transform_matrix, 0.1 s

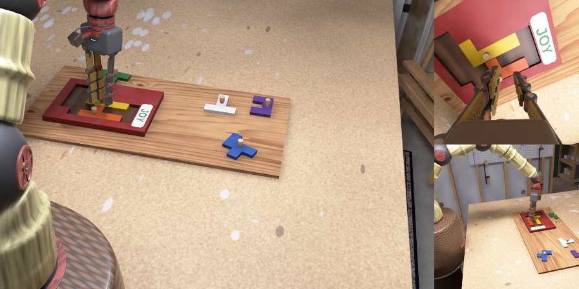R 632 303 83, -12 -4 -99, -5 -100 5, 26. Base. Camera -283 -512 864, 70 37 -61, 51 -86 6
matrix: 0.992 -0.053 -0.117 0.632 -0.058 -0.997 -0.042 0.303 -0.115 0.048 -0.992 0.083; gripper: 0.026
base: 0.000 0.000 0.000

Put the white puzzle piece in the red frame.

matrix: 0.995 -0.060 -0.084 0.672 -0.063 -0.997 -0.036 0.265 -0.081 0.041 -0.996 0.086
